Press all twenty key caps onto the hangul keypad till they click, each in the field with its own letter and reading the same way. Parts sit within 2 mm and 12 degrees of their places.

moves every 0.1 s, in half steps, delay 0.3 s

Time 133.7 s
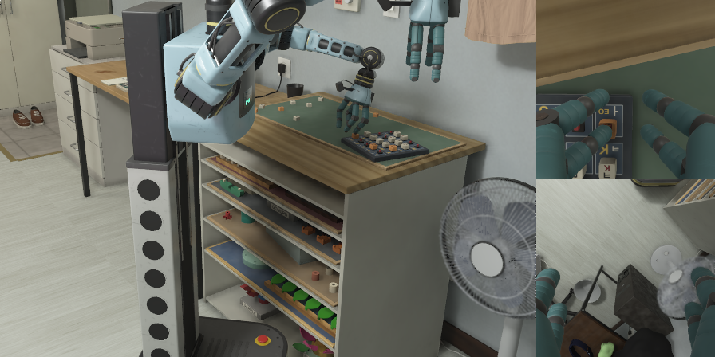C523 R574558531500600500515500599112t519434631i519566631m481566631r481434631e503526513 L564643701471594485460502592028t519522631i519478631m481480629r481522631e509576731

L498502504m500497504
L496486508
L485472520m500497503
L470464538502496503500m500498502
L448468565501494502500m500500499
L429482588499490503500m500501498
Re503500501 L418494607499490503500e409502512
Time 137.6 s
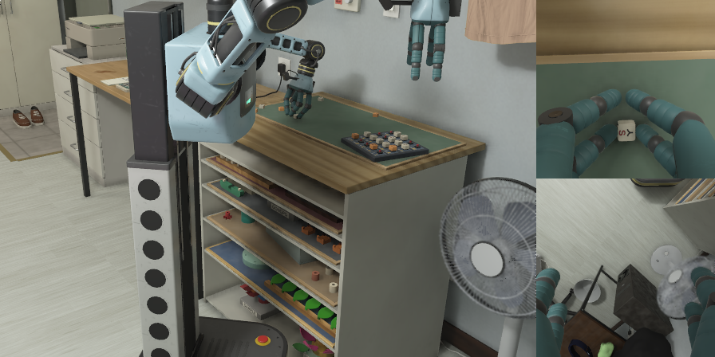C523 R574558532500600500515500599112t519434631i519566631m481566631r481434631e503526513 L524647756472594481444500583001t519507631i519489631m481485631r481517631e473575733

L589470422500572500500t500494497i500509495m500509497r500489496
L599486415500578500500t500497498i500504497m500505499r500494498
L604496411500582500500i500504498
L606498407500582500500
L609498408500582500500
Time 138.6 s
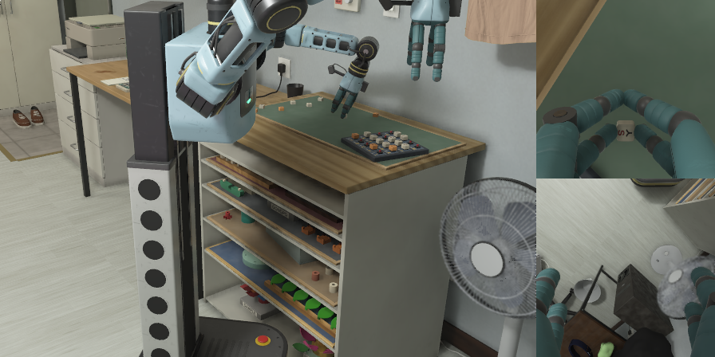C523 R574558532500600500515500599112t519434631i519566631m481566631r481434631e503526513 L563637725468594514541500591000t519505631i519492631m481485631r481515631e503575733

L588496427501566497500
L573500440501554497500
L553514457501540497500
L534528472499526498500
L517526486499514498500
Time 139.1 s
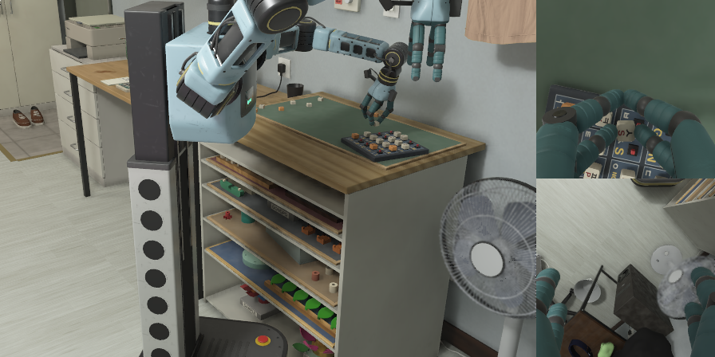C523 R574558532500600500515500599112t519434631i519566631m481566631r481434631e503526513 L586637707481594529584501554000t519505631i519492631m481485631r481516631e525576723

hold
hold
hold
hold
L497502499
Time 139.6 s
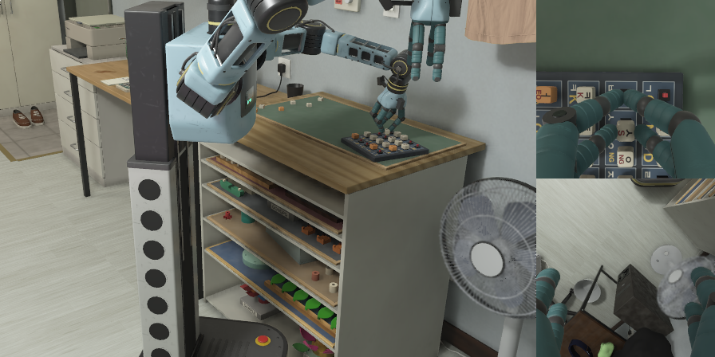C523 R574558532500600500515500599112t519434631i519566631m481566631r481434631e503526513 L592641703486594531592500540000t519505631i519492631m481485631r481516631e531577719

L497508499500502500500
L497514499i500503499
L497514499
L497510499
Li500503498
Lt500499499
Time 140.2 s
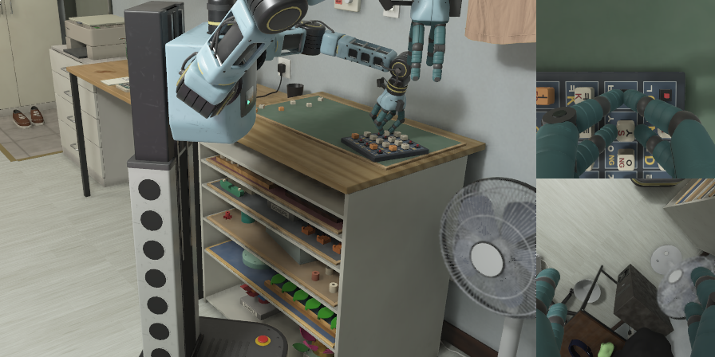C523 R574558532500600500515500599112t519434631i519566631m481566631r481434631e503526513 L592643703486594531592500539000t519505631i519492631m481485631r481516631e531577719

hold
hold
L497498499503500501500
Lt500503500i500499500m500502499r500498499
Lt500512501i500491501m500497500r500503500
L498498501499500498500t500517501i500486501m500493500r500506500
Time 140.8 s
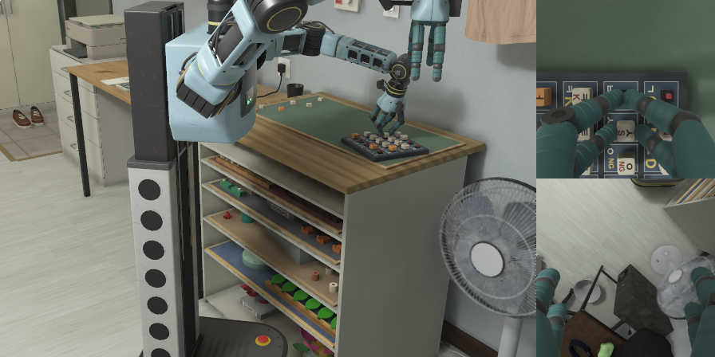C523 R574558532500600500515500599112t519434631i519566631m481566631r481434631e503526513 L592644703486594531592500539000t519505630i519492630m481485631r481516631e531578719

L498496501m500493500r500506500
L497492499
L496482498r500502500
L492474496498500501500i500499500
L482478491497500507500
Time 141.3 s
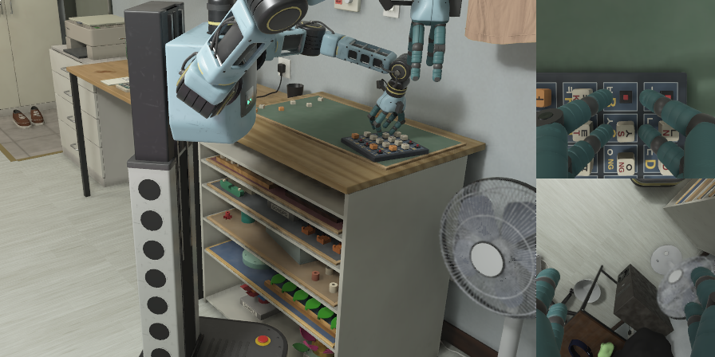C523 R574558532500600500515500599112t519434631i519566631m481566631r481434631e503526513 L592644703487594532592500539025t519521631i519480631m481480631r481521631e531578719

L469488487497500509500
L470502489
L481512494498500504500
L491520497
L496522498
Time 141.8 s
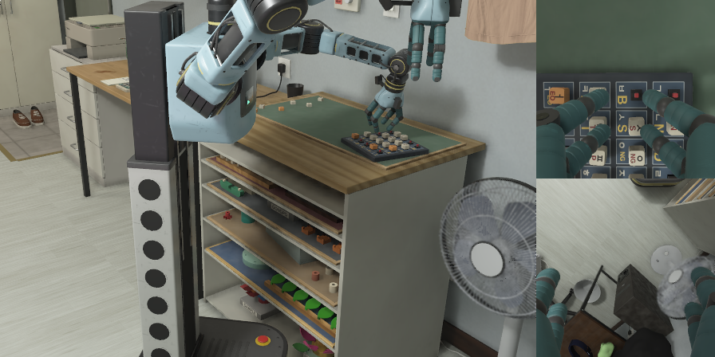C523 R574558532500600500515500599112t519434631i519566631m481566631r481434631e503526513 L589640701484594530592503539028t519522631i519478631m481478631r481522631e530577719

L496522498
hold
hold
Lr500499502
hold
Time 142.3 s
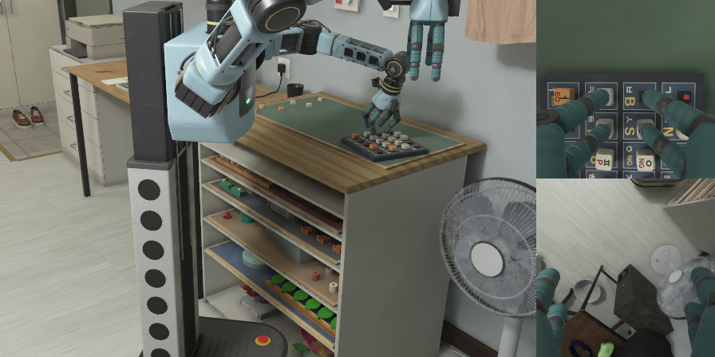C523 R573558532500600500515500599112t519434631i519566631m481566631r481434631e503526513 L587642701484594529592503540028t519522631i519478631m481478631r481523630e530577720

L497514499r500499503
L497502499
L497488502
L487474516r500499503
L476464536501502504500
L458468566501504502500r500500499
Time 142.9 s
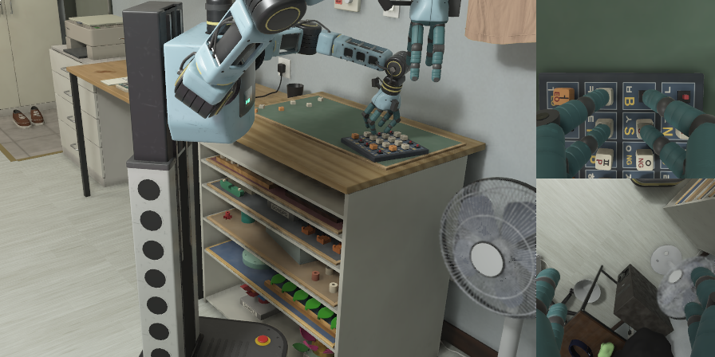C523 R574558532500600500515500599112t519434631i519566631m481566631r481434631e504526513 L587642701484594529592503540028t519522631i519478631m481478631r481522630e529577720

L446482591
L436494612502504499500
L431500622502506499500
L429500626502506499500
L428498628503506501500
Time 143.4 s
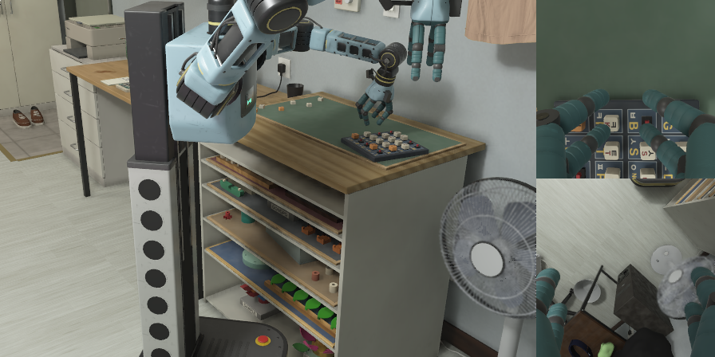C523 R574558532500600500515500599112t519434631i519566631m481566631r481434631e503526513 L581637711483594530592504538028t519522631i519478631m481478631r481521632e521576726

L426498626503504501500
L425498627502504499500e413500514
Re503504505 L426498626503506498500e416504509
L428498628e426502502
L426498626503506498500e437498500
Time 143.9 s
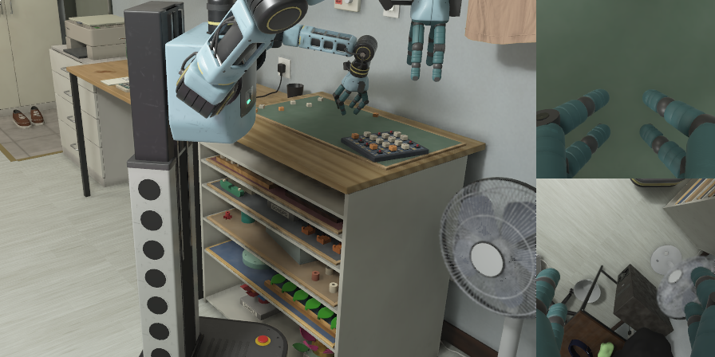C523 R574558532500600500515500599112t519434631i519566631m481566631r481434631e503526513 L566637738485594531594504534028t519522631i519478631m481478631r481522631e499575733

L426498629e445500494
L425498627502506499500e454500497
L426498626502506499500e466502497
L426498626503506498500e473502497
L429500626e486500497
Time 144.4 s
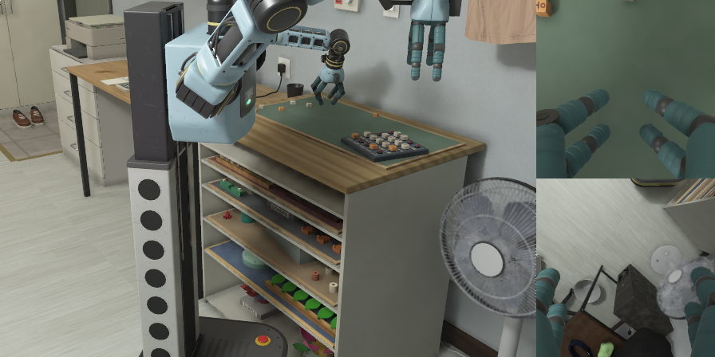C523 R574558532500600500515500599112t519434631i519566631m481566631r481434631e503526514 L550637767488594532595502531028t519522631i519478631m481478631r481522631e483575734

L430502624504504499500e502506499
L434508616504506499500
L443518600
L453530581503504498500
L468536559
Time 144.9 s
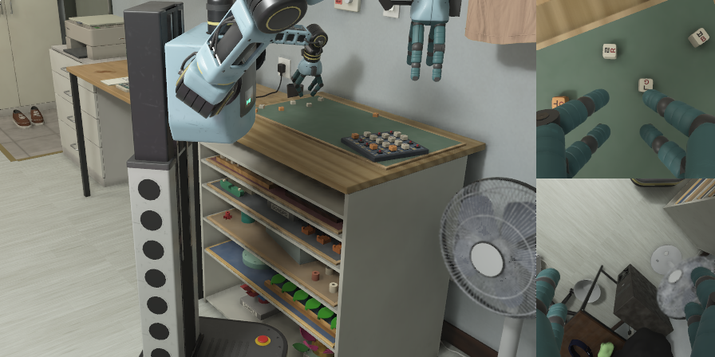C523 R574558532500600500515500599112t519434631i519566631m481566631r481434631e503526513 L534638795490594533596501527028t519522631i519478631m481478631r481522631e478575734

L478538539
L489536520
L497530507
L500522500
L499514498
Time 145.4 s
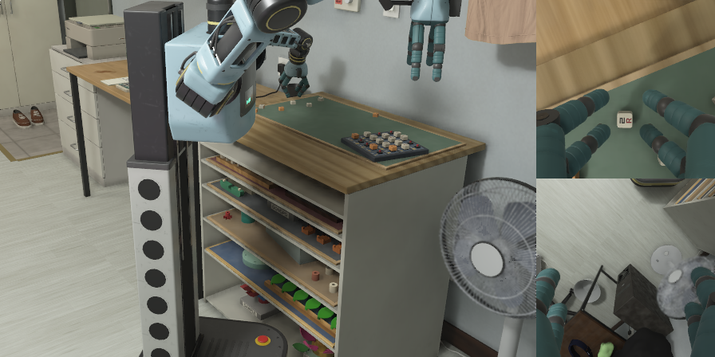C523 R574558532500600500515500599112t519434631i519566631m481566631r481434631e503526513 L524644812491594534597500524028t519522631i519478631m481478631r481522631e483577734

hold
hold
hold
hold
hold
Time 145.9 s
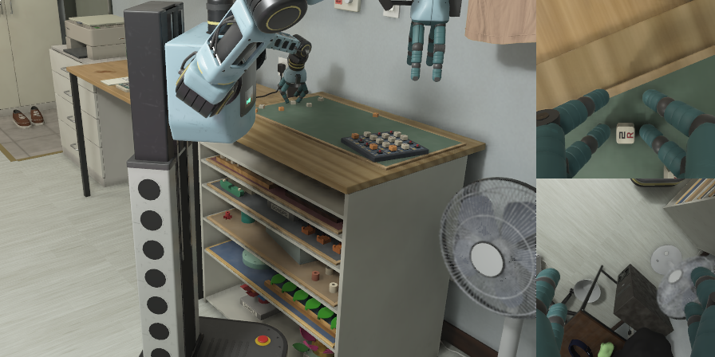C523 R574558532500600500515500599112t519434631i519566631m481566631r481434631e503526513 L524649814491593535597500524028t519522631i519478631m481478631r481522631e486578734

L499498496
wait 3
L499498498497500499500t500494500i500505500m500504500r500494500
hold
L499498498497500499500i500505500m500504500
Lt500494500i500505500m500504500r500494500
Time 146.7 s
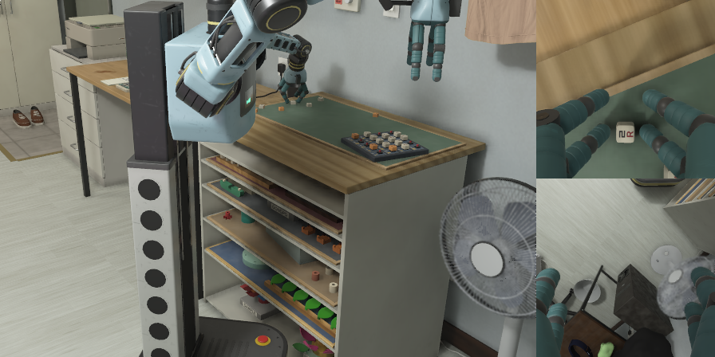C523 R574558532500600500515500599112t519434631i519566631m481566631r481434631e503526513 L524650813491593535597500524028t519522631i519478631m481478631r481522631e485578734

Lt500494500i500505500m500504500r500494500
L498498497t500494500i500505500m500504501r500494500
Lt500494500i500505500m500499500r500499499
L498496497t500494500i500505500m500499500r500499499
L499488498t500494500i500505500
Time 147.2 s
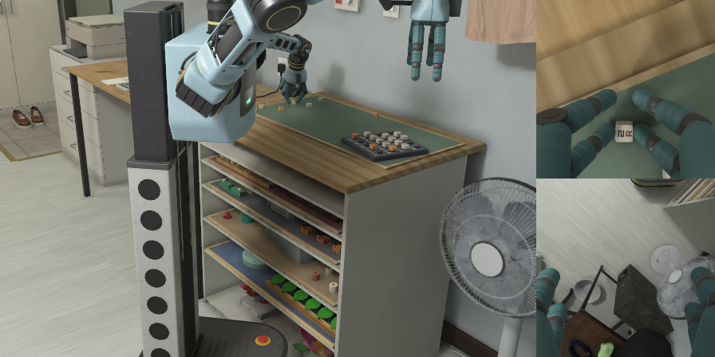C523 R574558532500600500515500599112t519434631i519566631m481566631r481434631e503526513 L525649813492594533597500524011t519513631i519485631m481483631r481515632e486578734

L499474496500504500500i500505500
L511456480500514500500i500505500
L524444461500526500500t500496498i500505498m500506498r500494498
L548442436500544500500t500488493i500518490m500520492r500481491e445492494
L567450410502562499500t500492496i500510494m500512496r500488495e441498492
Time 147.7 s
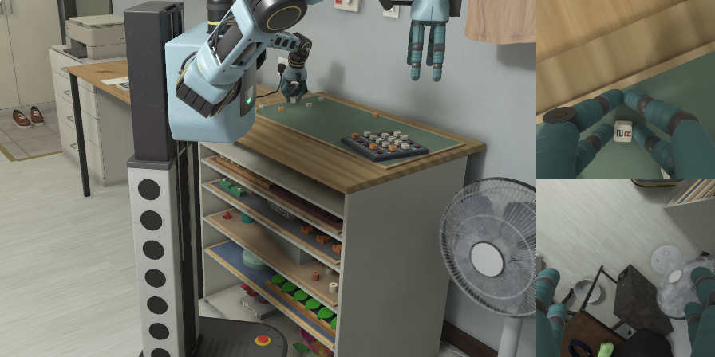C523 R574558532500600500515500599112t519434631i519566631m481566631r481434631e503526513 L525647813492594533597500523000t519505632i519491632m481481631r481514631e485578734

L582468390500576500500t500497499i500503498m500505499r500496499e450502491
L590484377500584500500t500498499r500496499
L595494369499588498500t500499499
L597498365497590499500
L596500364497590499500e506504501
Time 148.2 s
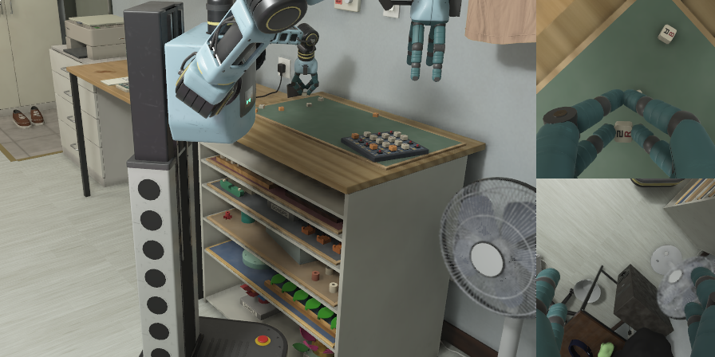C523 R574558532500600500515500599112t519434631i519566631m481566631r481434631e503526513 L538637796506594534598501483000t519504631i519492631m481483631r481513631e474576733

L595500362497590499500m500505498e514506503
L593500361497590499500e528508505
L593498361497592499500i500503498
L591498360497592499500
L591500360499592498500
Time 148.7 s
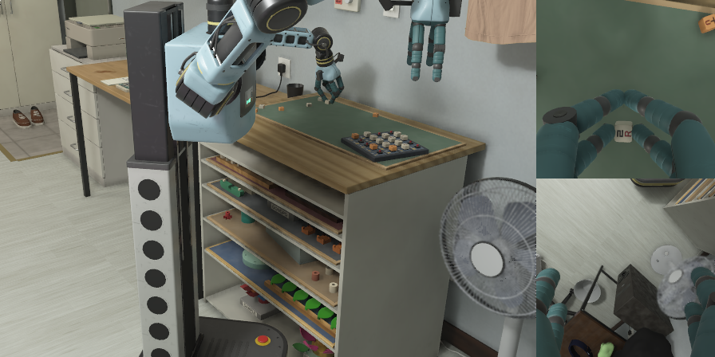C523 R574558532500600500515500599112t519434631i519566631m481566631r481434631e503526513 L560637767525594523566501425000t519505630i519492631m481483631r481513631e472576733

L589500358499590498500
L588500359497590499500
L585498359497590499500
L585498359497592499500
L583498360499590498500
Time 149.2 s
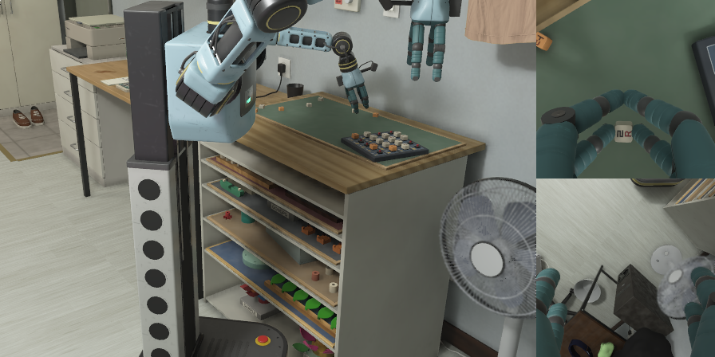C523 R574558532500600500515500599112t519434631i519566631m481566631r481434631e503526513 L581637737534594502504501400000t519505630i519492630m481483631r481513631e484576734

L583498360499590498500
L580498365499586498500
L572498372499582498500
L561498390499572498500
Re503504501 L548498411499558498500e586498448
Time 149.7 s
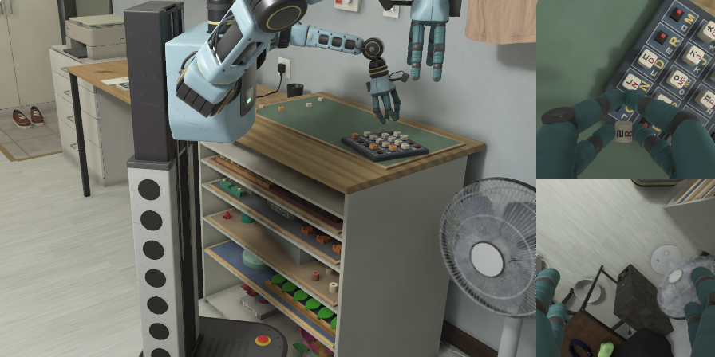C523 R574558532500600500515500599112t519434631i519566631m481566631r481434631e503526513 L600637706527594480440500420000t519505630i519492630m481483631r481513631e507575732

L533512436499542498500
L522526458499528498500t500498499
L511524478i500504499
hold
hold
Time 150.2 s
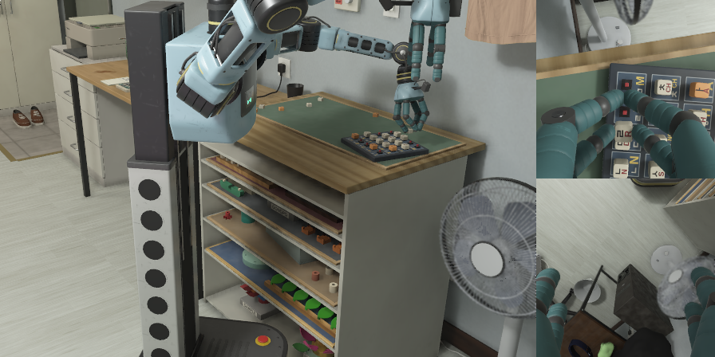C523 R574558532500600500515500599112t519434631i519566631m481566631r481434631e503526513 L611638686515594469410500456000t519505630i519492630m481483631r481513631e528575721

L497500499
hold
hold
hold
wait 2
L497498499
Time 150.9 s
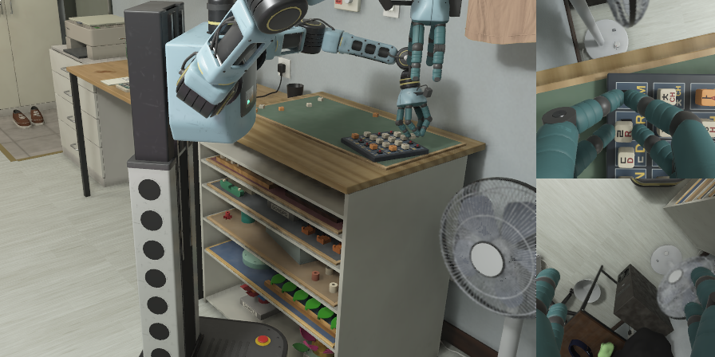C523 R574558532500600500515500599112t519434631i519566631m481566631r481434631e503526513 L613641684514594468409500459000t519505630i519492630m481483631r481513631e531576719

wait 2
L494502499
L493504497500498500500
L493506497
L496506498
L496510498
L497512499
L497510499
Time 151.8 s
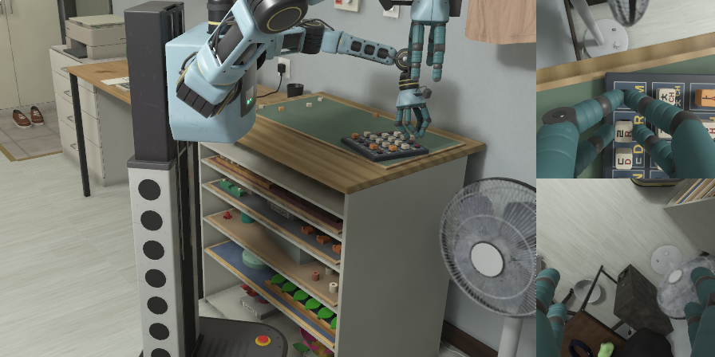C523 R574558532500600500515500599112t519434631i519566631m481566631r481434631e503526513 L612642684514594468409500459000t519505630i519492630m481483631r481513631e531576719

hold
hold
hold
L497498499499500498500i500503498
Lt500503500i500499499m500502499r500498499
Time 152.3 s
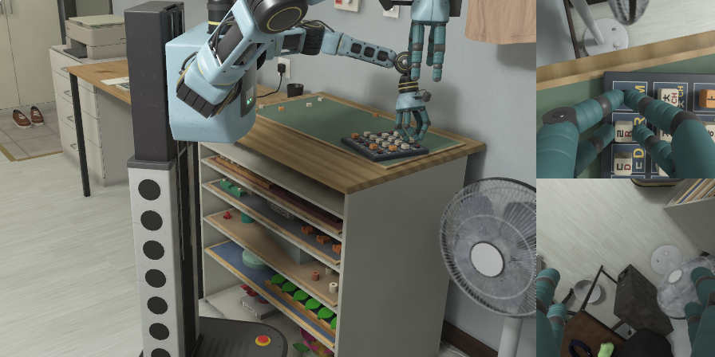C523 R574558532500600500515500599112t519434631i519566631m481566631r481434631e503526513 L612644684514594468409500459000t519505630i519492630m481483631r481513631e531577719

Lt500512501i500491501m500498500r500504500
Lt500517501i500486501m500496500r500508500
L499496498503500501500t500515501i500487501m500495500r500508500
L499492498
L496480498501500502500t500503500m500498500
L492472496i500499500
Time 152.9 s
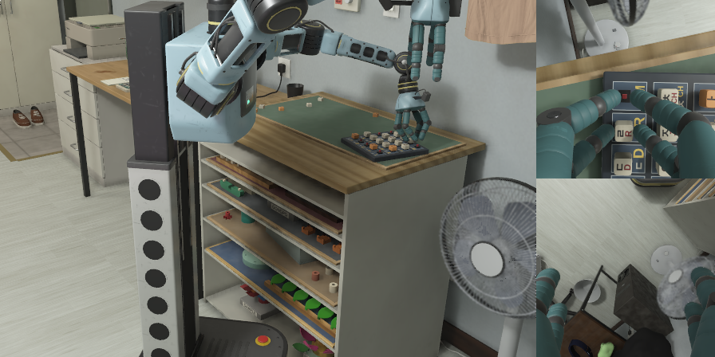C523 R574558532500600500515500599112t519434631i519566631m481566631r481434631e503526513 L612644684515594468409500459012t519514631i519486631m481481631r481516631e531577719

L482476491498500504500t500499500
L470488489496500508500
L473502489
L483512492
L492520496499500503500
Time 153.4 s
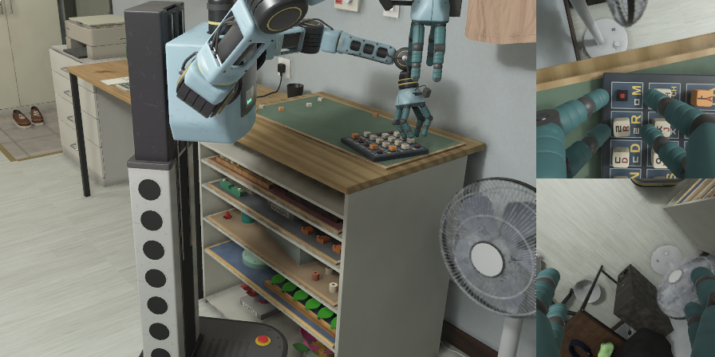C523 R574558532500600500515500599112t519434631i519566631m481566631r481434631e503526513 L611641683514594468409499458029t519523631i519478631m481478631r481522631e530576720

L496522498
L496522498
Lm500500501
Lm500500502
hold
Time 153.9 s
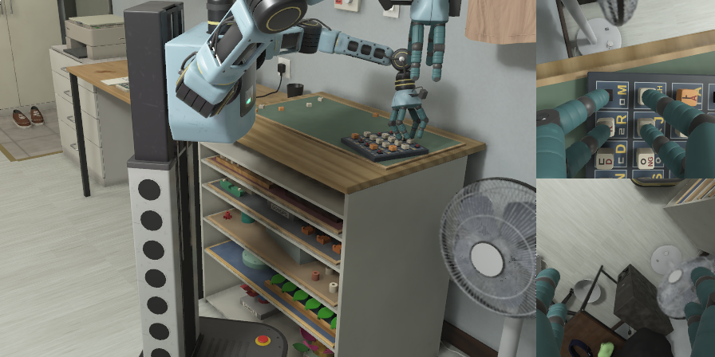C523 R574558532500600500515500599112t519434631i519566631m481566631r481434631e503526513 L608642682511594467409496458028t519522631i519478631m481478630r481522631e529576720

hold
L496504501
L495488503m500500503
L488474518497494502500
L477464540497486499500
L458468570497476499500m500501500
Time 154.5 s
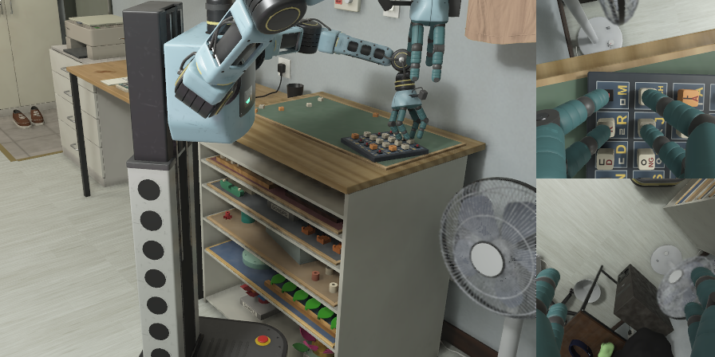C523 R574558532500600500515500599112t519434631i519566631m481566631r481434631e503526513 L608642682511594468409497458028t519522631i519478631m481478630r481522631e529577720

L445482596500468500500m500500499
L437494616500460500500
L432498627500456500500
L429500634500456500500
L428498635502456499500
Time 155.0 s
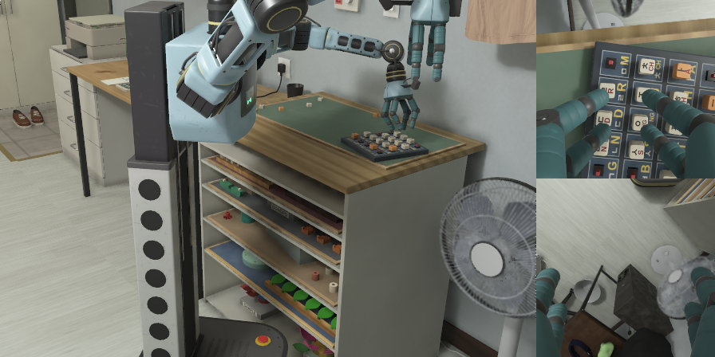C523 R574558532500600500515500599112t519434631i519566631m481566631r481434631e503526513 L602637693515594468415496448028t519522631i519478631m481478632r481522631e519575727

L426498636502454499500e408504517
Re503504505 L425498634502454499500e413508511
L425500634502454499500e420510504
L426500636502456499500
L426500636503456501500
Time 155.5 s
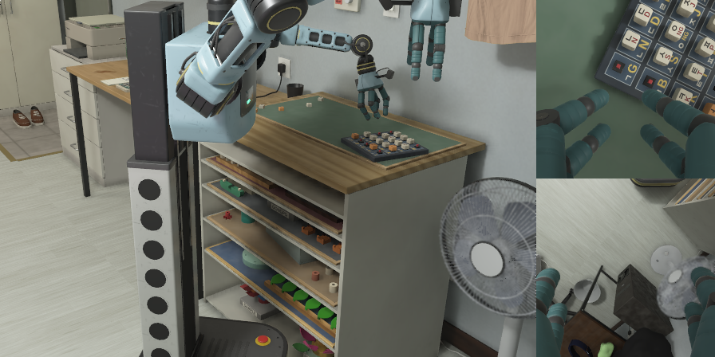C523 R574558532500600500515500599112t519434631i519566631m481566631r481434631e503526513 L587637722526594475437497422028t519522631i519478631m481478632r481522631e497575734

L426500636503454501500
L425498634503454501500
L423498635502454499500e468504495
L424498637502454499500e482504498
L426500636503454501500e493508497
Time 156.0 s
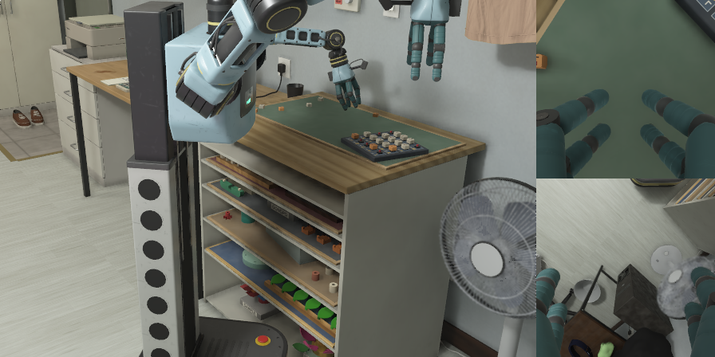C523 R574558532500600500515500599112t519434631i519566631m481566631r481434631e503526513 L571637753533593486467497406028t519522631i519478631m481478632r481522631e481576734

L428502632504456499500
L432506624504458499500
L440516607504464499500
L451528587503470501500
L465538563503478501500
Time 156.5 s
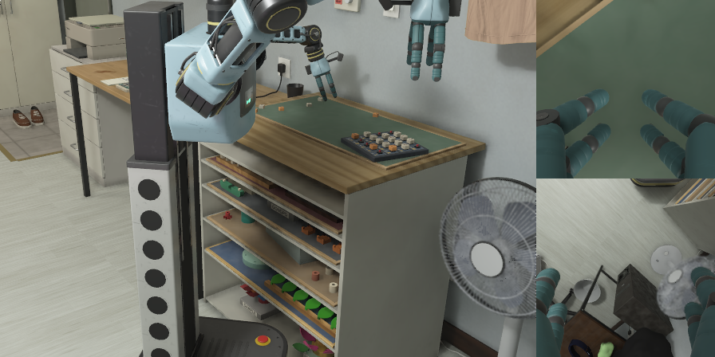C523 R574558532500600500515500599112t519434631i519566631m481566631r481434631e503526513 L555637783536593499502498400028t519522631i519478631m481478632r481522631e477577734

L478540542503486501500
L489538522
L494532509
L497522502503498501500
L499514498
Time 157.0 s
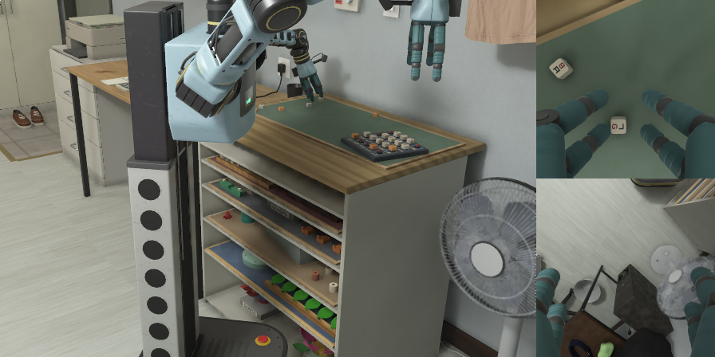C523 R574558532500600500515500599112t519434631i519566631m481566631r481434631e503526513 L544644801535593507523499403028t519522631i519478631m481478632r481522631e484579734

hold
hold
hold
hold
hold
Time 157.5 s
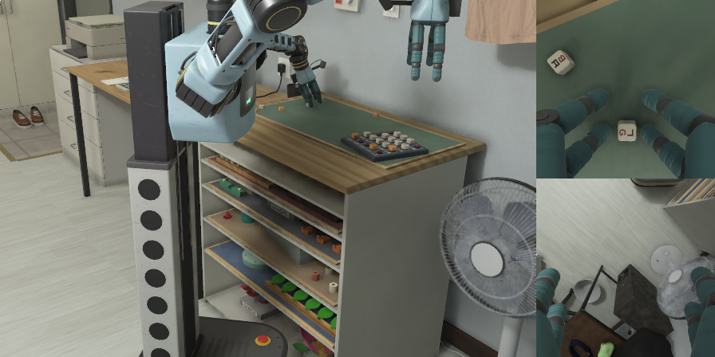C523 R574558532500600500515500599112t519434631i519566631m481566631r481434631e503526513 L544649803535593509524500403028t519522631i519478631m481478632r481522631e486580734

Lm500500499
L498498497
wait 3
L499498496499500503500t500494500i500505500m500504501r500495500
hold
L499498496499500503500t500494500i500505500r500495500
Lt500494500i500505500m500505500r500495500
Lt500494500i500505500m500506500r500495500
Lt500494500i500505500m500507500r500495500
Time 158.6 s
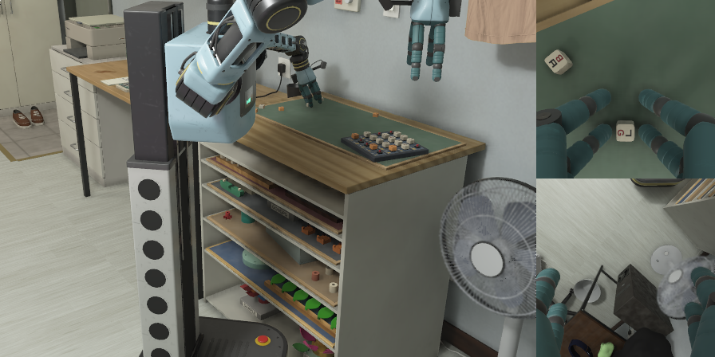C523 R574558532500600500515500599112t519434631i519566631m481566631r481434631e503526513 L544650802534594508524500403021t519518631i519480631m481480631r481520631e486579734

Lt500494500i500505500m500506500r500495500
L499496498t500494500i500505500m500502499r500500499
L499488498t500495500i500505500
L501476494i500505500
L509458482500490500500i500505500r500499500
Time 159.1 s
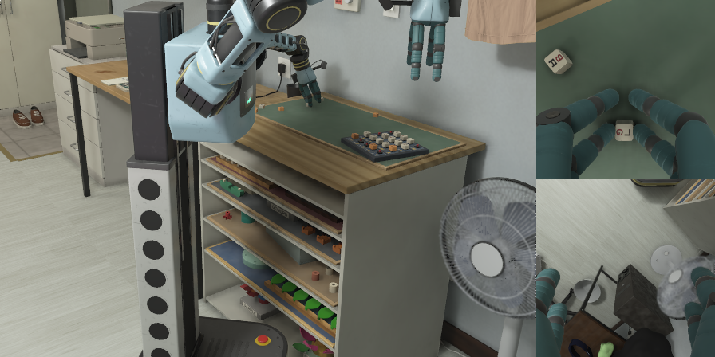C523 R574558532500600500515500599112t519434631i519566631m481566631r481434631e503526513 L544649802533594508524500403006t519509632i519487631m481483632r481514632e487579734

L522444461500478500500t500496498i500504498m500506498r500496499e457486501
L541440436500464500500t500487493i500517491m500520492r500482493
L556448413500450500500t500492496i500510495m500512496r500489496
L568466395500440500500t500497498i500504498m500505498r500495498
L575484383499432498500t500498499i500503498
